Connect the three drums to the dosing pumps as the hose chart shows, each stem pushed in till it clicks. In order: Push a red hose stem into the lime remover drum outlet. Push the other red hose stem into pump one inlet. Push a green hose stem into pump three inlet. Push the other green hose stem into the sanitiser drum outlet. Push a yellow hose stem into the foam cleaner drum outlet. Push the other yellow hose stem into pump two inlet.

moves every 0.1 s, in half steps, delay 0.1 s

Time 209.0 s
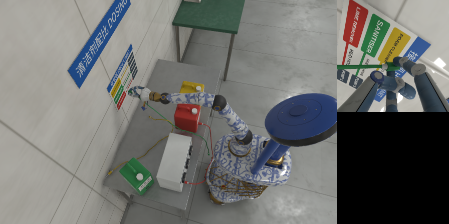C557 R417814491408515536486401506022t500529602i513501649m485504650e554795451

hold
hold
hold
hold
hold
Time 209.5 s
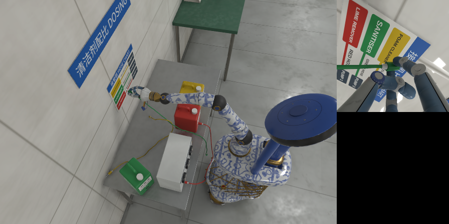C557 R417814491408515536486401506022t500529602i513501649m485504650e554795451

hold
hold
hold
hold
hold
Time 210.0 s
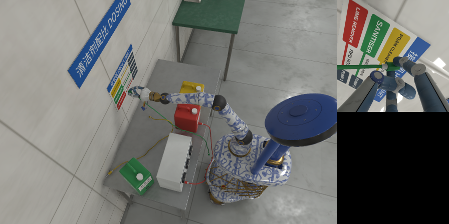C557 R417814491408515536486401506022t500529602i513501649m485504650e554795451

hold
hold
hold
hold
hold
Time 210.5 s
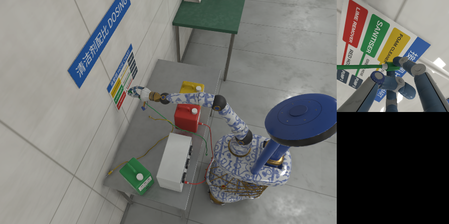C557 R417814491408515536486401506022t500529602i513501649m485504650e554795451

hold
hold
hold
hold
hold
